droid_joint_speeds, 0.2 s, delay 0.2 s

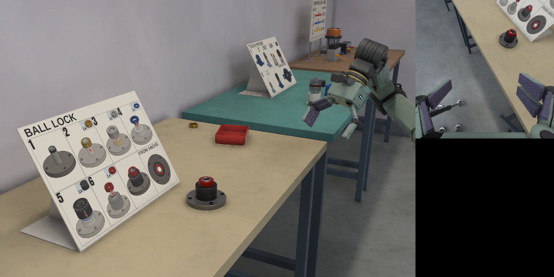R joints 45 95 -40 137 -65 84 23, 471 214 1049, 16 59 -79, 98 -20 5, 120. Torso joints 580. Base. Camera -101 1270 1423, 65 -69 -32, -72 -69 0

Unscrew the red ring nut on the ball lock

[0.00, 0.00, 0.00, 0.00, 0.00, 0.00, 0.00, 0.00, 0.000, 0.252, 0.013, 0.00]
